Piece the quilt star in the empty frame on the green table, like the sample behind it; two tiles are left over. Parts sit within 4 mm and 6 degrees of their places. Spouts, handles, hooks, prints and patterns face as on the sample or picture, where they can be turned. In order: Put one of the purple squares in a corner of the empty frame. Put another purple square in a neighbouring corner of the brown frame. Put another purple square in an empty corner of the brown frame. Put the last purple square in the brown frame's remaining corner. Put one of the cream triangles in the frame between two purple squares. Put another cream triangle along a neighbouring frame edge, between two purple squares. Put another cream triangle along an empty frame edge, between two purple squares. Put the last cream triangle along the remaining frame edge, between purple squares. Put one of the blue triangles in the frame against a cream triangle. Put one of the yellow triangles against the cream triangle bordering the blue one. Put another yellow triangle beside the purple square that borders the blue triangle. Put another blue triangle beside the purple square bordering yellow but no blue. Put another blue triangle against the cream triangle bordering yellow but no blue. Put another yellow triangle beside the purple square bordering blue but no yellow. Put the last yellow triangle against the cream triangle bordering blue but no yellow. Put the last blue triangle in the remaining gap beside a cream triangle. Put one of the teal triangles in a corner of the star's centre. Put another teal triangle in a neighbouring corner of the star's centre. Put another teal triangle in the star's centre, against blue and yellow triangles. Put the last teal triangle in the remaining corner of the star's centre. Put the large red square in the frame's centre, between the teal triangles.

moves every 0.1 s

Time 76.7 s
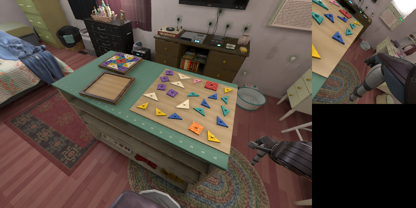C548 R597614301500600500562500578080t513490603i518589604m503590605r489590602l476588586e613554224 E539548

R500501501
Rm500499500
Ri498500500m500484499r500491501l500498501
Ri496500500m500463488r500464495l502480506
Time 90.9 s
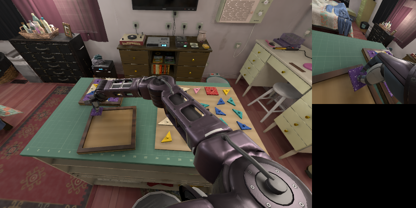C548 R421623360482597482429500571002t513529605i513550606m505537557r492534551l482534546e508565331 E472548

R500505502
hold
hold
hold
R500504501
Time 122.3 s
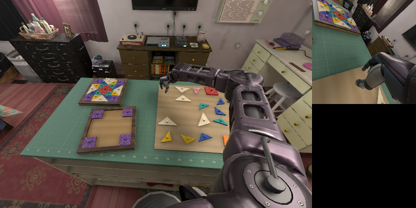C548 R513620397499600499445500583017t513519605i512560605m506537562r492534555l482532550e568560330 E472548

R538502533501520499500
R539501530501520499500
R540502528500520500500
R542505526500520500500
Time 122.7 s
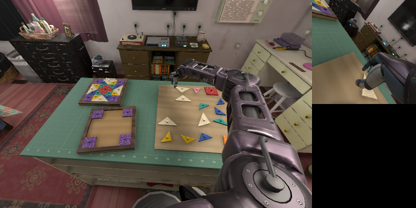C548 R531620410499600499475500597017t513519605i512560605m506537562r492534555l482532550e567561330 E472548

R542508523500520500500e495500502
R537514519500517499500
R529518515500514499500
R517519509500508499500
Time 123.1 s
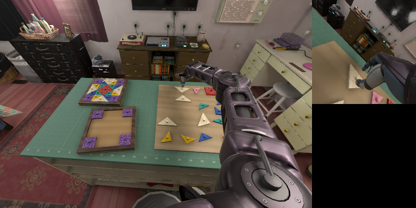C548 R545626417499600499497501600017t513519605i512560605m506537562r492534555l482532550e562563332 E472548

R508514505
R502509503
hold
R500503503
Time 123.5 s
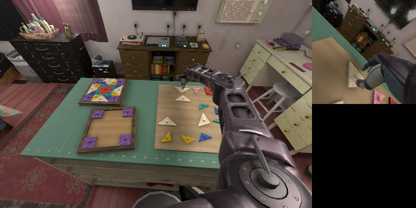C548 R546628417500600500498500600017t513519605i512560605m506537562r492534555l482532550e560566332 E472548

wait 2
R501502502
hold
R501506502t500505500i500494500
R501511502
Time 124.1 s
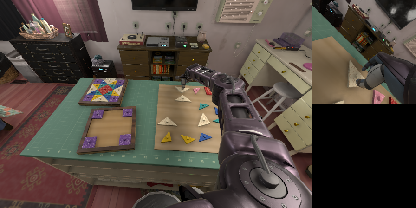C548 R546629417500600500498500600015t513520605i512559606m506537562r492534555l482532550e560566332 E472548

R501513503501500500500t500505500i500494500
R501512503t500504500i501494500
R501508503t500504500i501494500
R500504502t500504500i501494500
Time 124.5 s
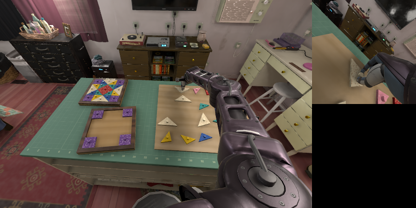C548 R546633417500600501498499600005t513526605i513551606m506537562r492534555l482532550e558568332 E472548

Rt500505500i501494500
Rt500501499i500498499
Rt500503499i500495498m500500499r500500499l500501499
Rm500500498r500500498
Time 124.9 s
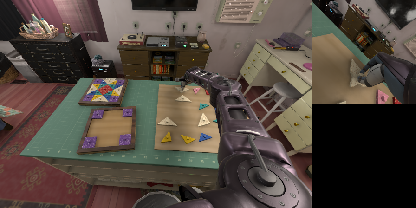C548 R546633417500600501498499600002t513527604i513547605m506537562r492534555l482533549e559568332 E472548

R501501503t500505499i501495499m500500497l500501498
R501500503r500500498
R500496503
R500489502
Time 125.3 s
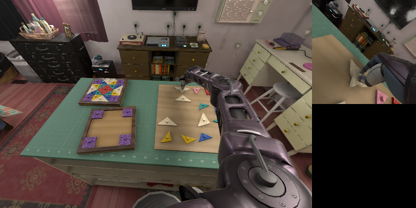C548 R546632417500600501498499600000t513529604i514546606m506537559r492534553l482534548e559568332 E472548

R495481501
R485473499499499500500
R470474496499497500500
R457481492500496500500
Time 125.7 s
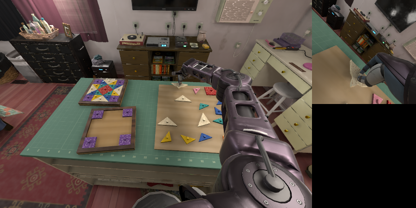C548 R539621416500600500496500600000t513529604i514546606m506537559r492534552l482534548e562562332 E472548

R448490490500496501500e495489504
R446497488500496501500e490492505
R445500486499496500500
R446501484499496500500
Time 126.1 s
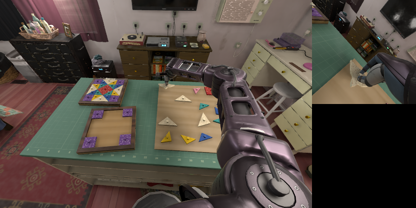C548 R514618409500600500490500599000t513529604i514546606m506537559r492534552l482534548e558559334 E472548

R447502483500496500500
R448502481500496500500
R448502478500496501500e479498506
R449501477499496501500t501503499m500500499
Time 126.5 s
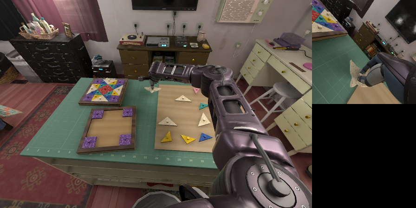C548 R495618401500600500485499599000t513529604i514546606m506537559r492534552l482534548e550559336 E472548

R450501475499495500500
R452502473500495500500
R452502472500496500500
R452501471500496500500e471498502
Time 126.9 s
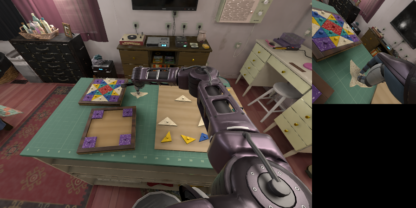C548 R472618388500600500478500598000t513529604i514546606m506537558r492534552l482534548e539560337 E472548

R453501469499496500500
R454502468499496500500
R455504468500496500500
R456506468500496501500
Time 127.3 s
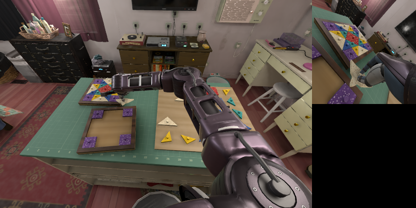C548 R453619374500600500473500596000t513529604i514546606m506537558r492534552l482534548e527560337 E472548

R460509471500496501500e469505494
R467511476500497500500e472505493
R477512483500498500500e479506494
R488512491e488506496
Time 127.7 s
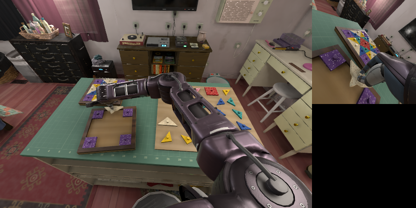C548 R441623365500600500469500595000t513529604i514546606m506537558r492534552l482534548e515564334 E472548

R495509498e493503498
R499505501
R500503501
hold
hold
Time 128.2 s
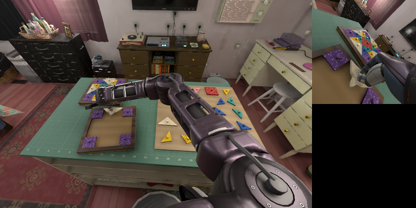C548 R440624364499600500469499595000t513529604i514546606m506537558r492534552l482534548e514564334 E472548

hold
R500504499500504500500
R499506497500509500500
R498507496499511500500
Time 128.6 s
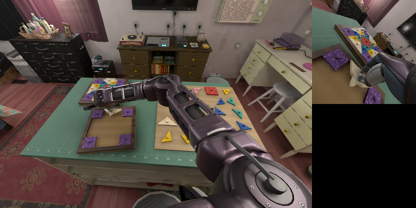C548 R439626363499600501477499597000t513529604i514546606m506537558r492534552l482534548e512565333 E472548

R499507497500509500500e489498497
R500509499500505500500
R500509502500500500500
R501507505499494500500
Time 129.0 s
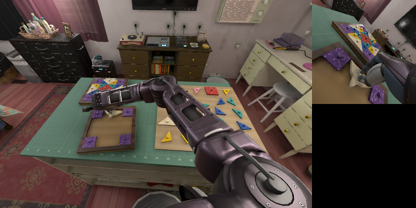C548 R439629362500600500481499598000t513529604i514546606m506537558r492534552l482534548e509565332 E472548

R502505508500489500500
R502503510500486500500
R501503510500485500500
R501503507500490500500
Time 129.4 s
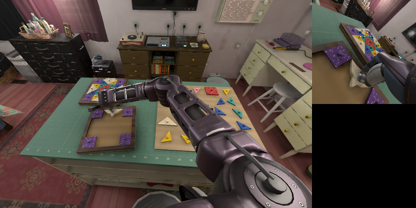C548 R440630365500600500463500593000t513528604i514545605m506537558r492534552l482534548e513566333 E472548

R500504503
R500504502t501505499
hold
hold
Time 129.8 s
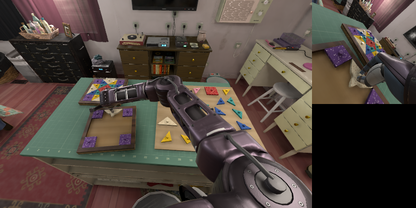C548 R440630365500600501462499592001t514527604i514545605m506537558r492534552l482534548e513566334 E472548

Rt500502500i500499500
R500502502t500500499i500501500
Rt500498500i500502500
R500501502t500496500i499505500
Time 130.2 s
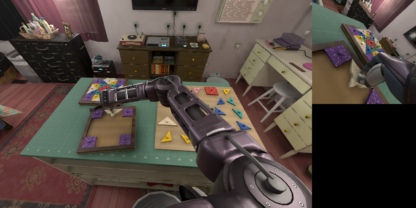C548 R440630365500600500462499592003t514525605i514545605m506537558r492534552l482534548e513566333 E472548

Rt500490500i499515500m500500501r500500501l500500501
R501498502t499490500i498517500m500500502r500500502
R502492501t499495500i499510500
R505485501499501500500t500501500m500500502r500500502l501500501
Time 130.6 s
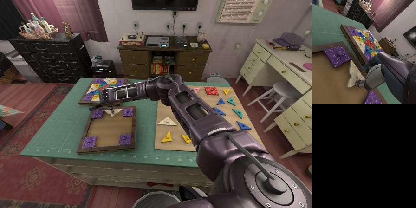C548 R440628365500600500462499592020t513516605i513560605m506537560r492534554l482534549e514565334 E472548

R518482500499502500500t500503500i500499500m500500502
R532481498500504500500e532483509
R545486496500505500500l500499501e541484509
R552492496499505500500
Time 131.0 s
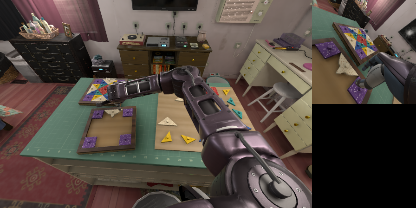C548 R454620364499600501467499594016t513519605i513560605m506536562r492534555l482533550e526559337 E472548

R555498496499506500500
R555499496499506500500
R555501495499506499500
R555502495500506499500e549495492
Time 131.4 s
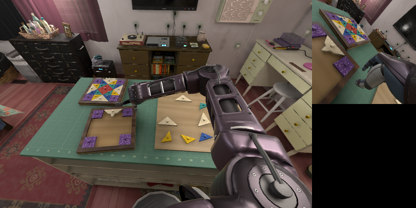C548 R477619361499600500475500597016t513519605i513560605m506537562r492534555l482533550e547558337 E472548

R555502495500506499500e548494489
R555502495499506500500e548496485
R555502496499506500500e547495482
R555502496499506500500
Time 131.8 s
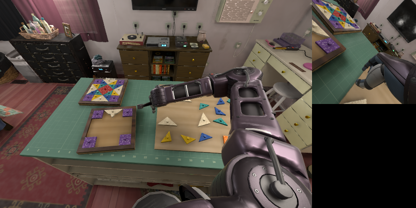C548 R497620359499600500482500598016t513519605i513560605m506537562r492534555l482533550e567556331 E472548

R554501496500505499500
R555502495499506499500
R554502495499506500500
R555501496500506500500
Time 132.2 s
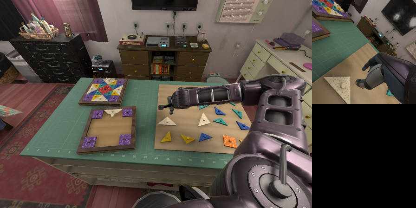C548 R522620357499600500492500600016t513519605i513560605m506537562r492534555l482533550e585555319 E472548

R555501496500505500500
R554501495499505500500
R554503495499506499500
R554504496500506499500
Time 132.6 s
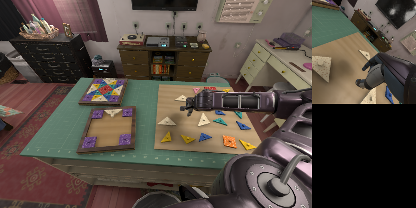C548 R542620355500600500498500600016t513519605i513560605m506537562r492534555l482533550e600553303 E472548

R554507496500506500500
R550510496500506500500
R540514497500504500500
R529517499499503500500
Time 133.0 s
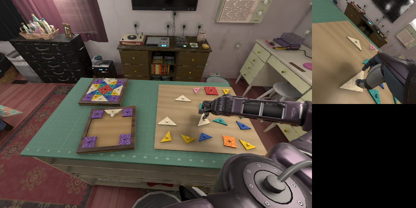C548 R564624352499600500506500600016t513519605i513560605m506537562r492534555l482533550e606550289 E472548

R515515500
R506511501
R502507502
hold
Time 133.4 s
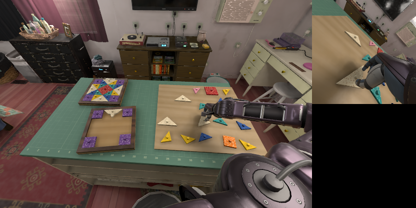C548 R567628352499600499507501600016t513519605i513560605m506537562r492534555l482533550e607550289 E472548

R500503501
hold
hold
hold
R500506501501500499500t500505500i500496500
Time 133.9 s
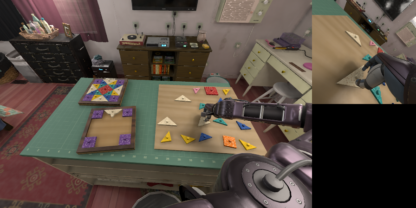C548 R566628352500600499507501600016t513519605i513560605m506537562r492534555l482533550e607550289 E472548

R499511500
R499512501t500505500i500496500e499504499
R500509501t499505500i500496500
R501505501t499505500i500496500
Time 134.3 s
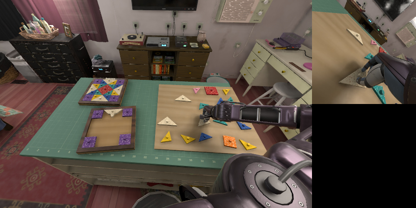C548 R566631352500600500507500600009t513524605i513556605m506537562r492534555l482533550e606552290 E472548

Rt499505500i500496500
Rt500505500i500496500
Rt500505500i500496500
R500501502t500501500i500498500
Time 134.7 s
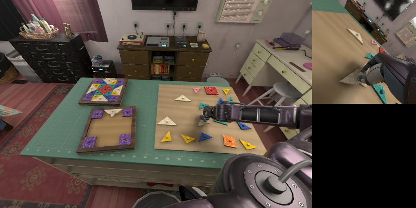C548 R566632352500600500507500600002t512530605i513551606m506537562r492534555l482533550e606552291 E472548

Rt501504499i501497499m500500499r500500499l500500499
R500500502t501504498m500500498r500500498l500501498
R501498501t501506498i501495499
R501491501t500505499m500500498r500500498
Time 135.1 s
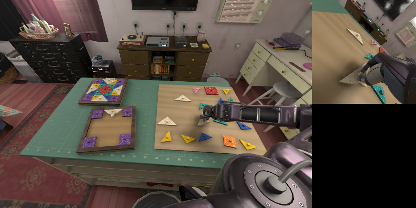C548 R566632352500600500507500600001t513530605i513551605m506537561r492534554l482533549e606552290 E472548

R498484501
R487476503500496500500
R475472505500491500500
R460477507500487500500
